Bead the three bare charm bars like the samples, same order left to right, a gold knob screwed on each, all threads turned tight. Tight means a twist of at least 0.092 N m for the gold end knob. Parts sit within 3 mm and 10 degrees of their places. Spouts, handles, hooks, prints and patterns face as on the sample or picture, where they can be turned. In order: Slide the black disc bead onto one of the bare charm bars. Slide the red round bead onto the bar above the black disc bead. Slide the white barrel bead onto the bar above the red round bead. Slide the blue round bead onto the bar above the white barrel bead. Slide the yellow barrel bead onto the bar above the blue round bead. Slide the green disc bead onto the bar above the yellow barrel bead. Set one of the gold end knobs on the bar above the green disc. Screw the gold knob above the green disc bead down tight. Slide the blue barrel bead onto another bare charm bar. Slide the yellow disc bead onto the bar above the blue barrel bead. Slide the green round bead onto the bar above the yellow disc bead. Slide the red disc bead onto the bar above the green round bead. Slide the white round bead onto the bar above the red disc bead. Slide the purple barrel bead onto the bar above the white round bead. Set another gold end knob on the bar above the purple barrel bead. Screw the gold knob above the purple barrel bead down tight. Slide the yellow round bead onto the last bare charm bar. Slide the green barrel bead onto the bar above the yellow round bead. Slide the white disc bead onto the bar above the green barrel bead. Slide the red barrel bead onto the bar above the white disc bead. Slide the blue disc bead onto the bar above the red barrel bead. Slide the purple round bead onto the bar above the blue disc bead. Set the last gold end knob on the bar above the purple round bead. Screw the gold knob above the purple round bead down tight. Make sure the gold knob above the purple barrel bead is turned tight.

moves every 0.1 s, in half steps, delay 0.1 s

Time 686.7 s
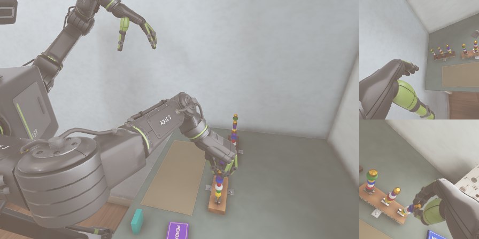C527 R526602363499600500597501476006t513537624i524557624m505557626r490540558l479540553e464546302 L464528442500600500403500477096t515512623i521394624m504394625r487393622l472396602e397507494

Rt504519493i498493498r499501499l500501499
Rt504517494r499501499l500501499
Rt504520492i498492497m500488494
Rt504518493i498492497m500489494r500501499l500501499
R498494501t504517494i498493497m499489495r500502499
hold
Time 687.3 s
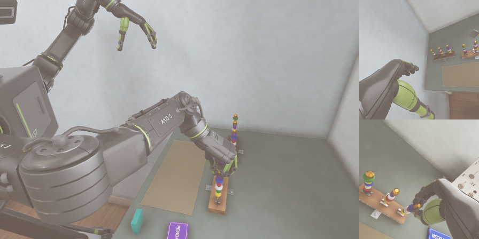C527 R526602363499600500597501475006t514536624i524557625m506557626r490543556l478542551e464546302 L464528442500600500403500477096t515512623i521394624m504394625r487393622l472396602e397507494

hold
Rt505520492i498492497m500488494
Rt505523491i498490497m500487494
R498494501500502500500t505525489i498489496m500486493
R498494501500516500500m499486493
R498494501500528500500t505523491i497491496m499487494e507490525
R499494503500522500500t505525489i497490495m498485492
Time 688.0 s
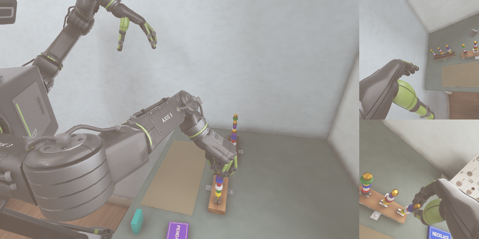C527 R526602363499600500594501465005t513536624i524556625m507558626r490543556l478542551e465545305 L464528441500600500403500477096t515512623i521394624m504394625r487393622l472396602e397507494

Rt507525489i497490496
hold
hold
R497494499500514500500
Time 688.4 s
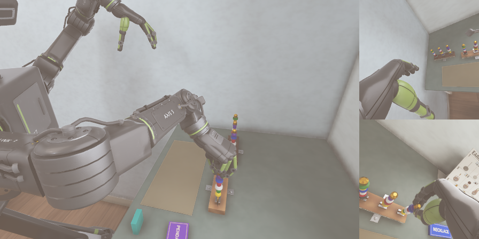C527 R526602363499600500592501462005t512537624i524556625m506558626r490543556l478542551e466545306 L464528441499600500403500477096t515512623i521394624m504394625r487393622l472396602e397508493

R500494500500526500500
R500494500500520500500
Rt510526489i498491496
R497494499
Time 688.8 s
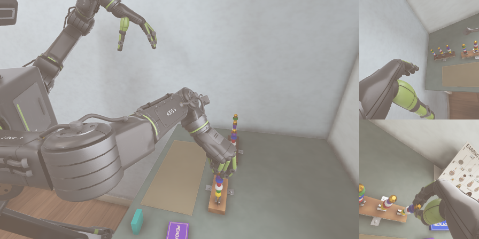C527 R526602364499600500587501450005t511537624i524555624m506558626r490543556l478542551e467545309 L464528442500600500403500477096t515512623i521394624m504394625r487393622l472396602e397508493

hold
R497494499500502500500
R497494499500508500500
R497494499500514500500t512526489
hold
